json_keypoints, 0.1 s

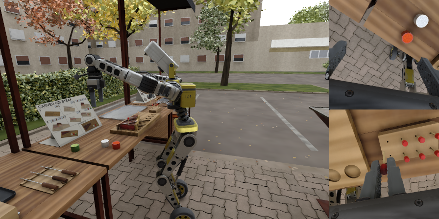R 227 -462 177, 0 0 -100, -33 -94 0, 11. L 464 419 322, 0 0 -100, 0 -100 0, 110. Base. Camera 152 1340 518, -4 -97 -26, -100 4 -1
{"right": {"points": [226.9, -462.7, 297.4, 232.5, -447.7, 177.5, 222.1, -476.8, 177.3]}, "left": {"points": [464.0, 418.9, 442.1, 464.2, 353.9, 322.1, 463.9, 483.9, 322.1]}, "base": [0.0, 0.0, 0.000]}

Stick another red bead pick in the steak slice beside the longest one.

{"right": {"points": [254.4, -413.6, 311.4, 258.6, -399.4, 191.5, 249.1, -426.2, 191.3]}, "left": {"points": [464.3, 418.9, 442.4, 464.5, 353.8, 322.4, 464.2, 483.8, 322.4]}}
